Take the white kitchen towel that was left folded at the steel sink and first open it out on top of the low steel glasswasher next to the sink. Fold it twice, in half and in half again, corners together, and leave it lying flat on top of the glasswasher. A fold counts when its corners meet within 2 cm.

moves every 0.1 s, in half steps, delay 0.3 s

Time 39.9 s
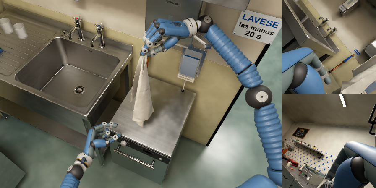C553 R509685449429564471438423482000t526563696i531586698m511572601r481569590e638707404 L470803411590509543543500410021t527458697i528392700m511430619r482436606e422760253

R504502494
R505502492
hold
hold
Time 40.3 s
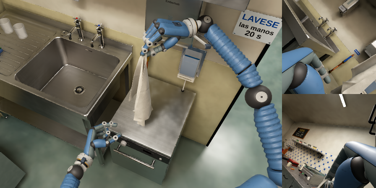C553 R509685449429564471438423482000t526563696i531586698m511572601r481569590e638708404 L470803411590509543543500410023t526459698i528391700m511430620r482435606e422760253

R506498495
hold
hold
hold
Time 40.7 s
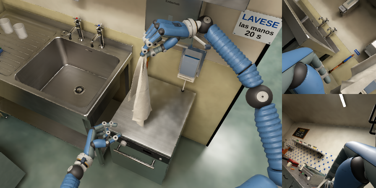C553 R509686449429564471438423483000t526563696i531586698m511572601r481569590e639707404 L470803411590509543543500410023t526459698i528391700m511430620r482435606e422760253

hold
hold
hold
hold
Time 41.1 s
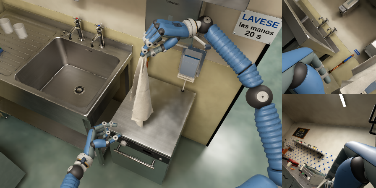C553 R509686449429564471438423483000t526563696i531586698m511572601r481569590e639707404 L470803411590509543543500410023t526459698i528391700m511430620r482435606e422760253

hold
hold
hold
hold
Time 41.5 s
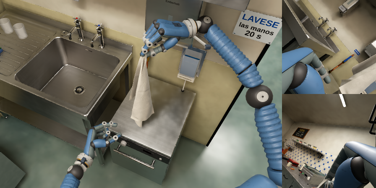C553 R509686449429564471438423483000t526563696i531586698m511572601r481569590e639707404 L470803411590509543543500410023t526459698i528391700m511430620r482435606e422760253

hold
hold
hold
hold
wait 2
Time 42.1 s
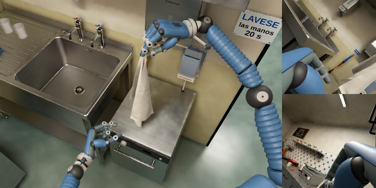C553 R509686449429564471438423483000t526563696i531586698m511572601r481569590e639707404 L470803411590509543543500410023t526459698i528391700m511430620r482435606e422760253

hold
hold
hold
hold
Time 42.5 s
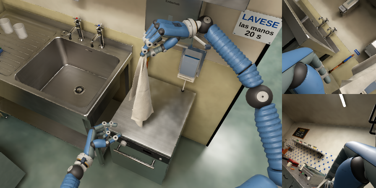C553 R509686449429564471438423483000t526563696i531586698m511572601r481569590e639707404 L470803411590509543543500410023t526459698i528391700m511430620r482435606e422760253

hold
hold
hold
hold
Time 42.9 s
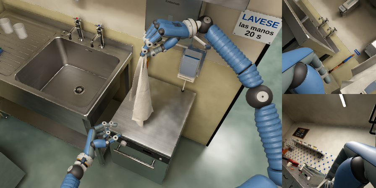C553 R509686449429564471438423483000t526563696i531586698m511572601r481569590e639707404 L470803411590509543543500410023t526459698i528391700m511430620r482435606e422760253

L509492515500508500500t500499500i500501500
L513488531500518500500t500498500i500503500m500500499
L518486546500524500500i500502500m499500500
L520488550500526500500t500496499i500504499m500500499r500500499
L520486550500524500500t500499500i500501500m500500501r500500501
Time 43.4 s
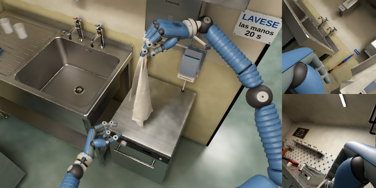C553 R509686449429564471438423482000t526563696i531586698m511572601r481569590e639707404 L470803412591509541541500409022t526459698i528391700m511430620r482435606e422760254

L520486546500522500500t500498500i500504500m500500499r500500499
L515488531500514500500t501493499i501508498m500500495r500500496
Lt500500501i499500500m500500501r500500501
Li499496501r500500502
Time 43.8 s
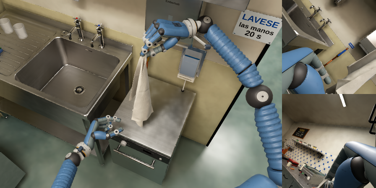C553 R509686449429564471438423483000t526563696i531586698m511572601r481569590e639707404 L474801420596508526526500403018t527456697i528394700m511430619r482435606e422754272

Lt499504501
L502494498i500499500
hold
hold
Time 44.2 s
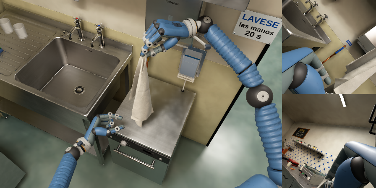C553 R509686449429564471438423482000t526563696i531586698m511572601r481569590e639707404 L475801423597508521521500402018t527456698i528394700m511430620r482435606e424752280

hold
hold
hold
L502496498
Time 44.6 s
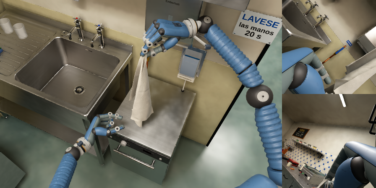C553 R509686449429564471438423483000t526563696i531586698m511572601r481569590e639707404 L475800423597508521522500402018t527456698i528394700m511430620r482435606e424752280

hold
hold
hold
hold
hold
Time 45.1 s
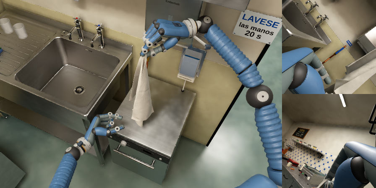C553 R509686449429564471438423482000t526563696i531586698m511572601r481569590e639707404 L475800423597508522522500402018t527456698i528394700m511430620r482435606e423752280

hold
hold
L519500512500506500500
L536504527500512502500
L551506538500516502500
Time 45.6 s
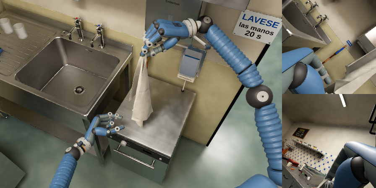C553 R509686449429564471438423482000t526563696i531586698m511572601r481569590e639707404 L475800423597508522522500402018t527456698i528394700m511430620r482435606e423752280

L555506541500518502500
L553508539500516500500
L549506536500516500500
L534504525
